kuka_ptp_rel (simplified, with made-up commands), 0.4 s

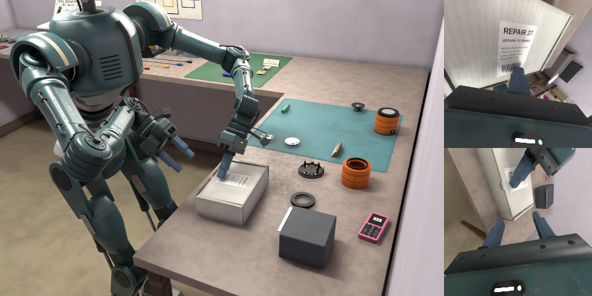R joints 68 30 -111 141 5 -105 17, 349 -79 142, 77 5 -63, 63 4 78, 60. L joints 64 29 -85 90 95 -57 52, 431 -12 78, -13 -58 -80, 5 -81 58, 0. Torso joints 441. Base. Camera 924 -888 738, -42 76 -49, 89 46 -5

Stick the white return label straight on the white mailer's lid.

R: PTP_REL {A1 -0.03, A2 -0.15, A3 0.01, A4 0.03, A5 0.00, A6 -0.21, A7 0.01}
L: PTP_REL {A1 3.83, A2 7.49, A3 3.76, A4 7.38, A5 4.07, A6 -5.71, A7 0.82}
L: GRIP(40.0)
